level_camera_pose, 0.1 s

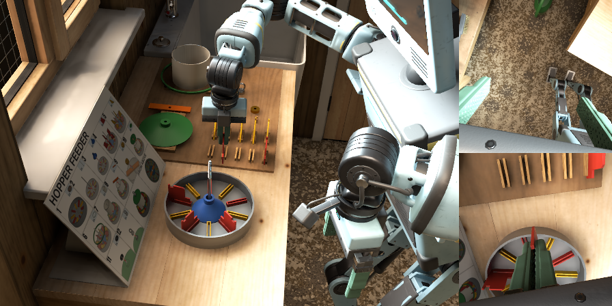R 17 931 1092, 1 100 0, 100 -1 -3, 3. L 200 685 521, 0 100 0, -15 0 99, 110. Base. Camera 1082, 2 67 74, 100 -4 0
R504733523501600500600499497003 L550671380500600500485500599110 B500500500

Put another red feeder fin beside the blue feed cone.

R497735514500600499600500501000
